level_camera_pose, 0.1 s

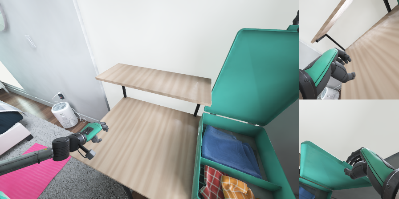R 509 48 456, 9 97 23, 37 -25 90, 17, tips 15 32 124, 21 63 125, 4 64 125, -13 64 122, -28 66 110. L -256 539 362, 6 93 36, -35 36 -86, 40, tips 15 -19 124, 21 -74 125, 4 -75 125, -13 -74 122, -28 -77 109. Base. Head 6 37. Camera 673, 0 63 78, 100 0 0
R627512364509597523537475590017t500500500i500500500m500500500r500500500l500500500 L436635341506593536465536414040t500500500i500500500m500500500r500500500l500500500 B500500500 E500500

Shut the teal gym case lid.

R626512360510596524537474589010t501507498i500496499m500498499r500498500l500499500 L436635340506593536465536414041 E500501
